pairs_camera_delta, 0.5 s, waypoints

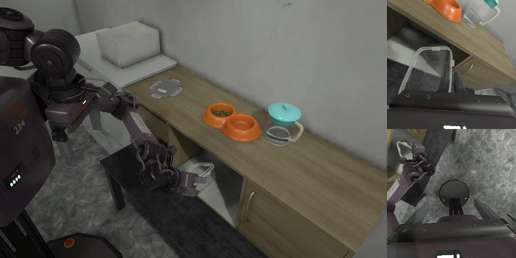R -241 28 620, -1 78 63, -17 62 -77, 110. L 26 177 973, 71 17 68, 69 3 -72, 12. Camera 1537, 1 -77 -63

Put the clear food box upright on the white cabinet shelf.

R: position x=+0 y=+0 z=+0 rotation rx=+0.1 ry=+0.0 rz=+0.0 | L: position x=-2 y=+118 z=+122 rotation rx=+17.7 ry=+4.2 rz=+20.3 grip=-12
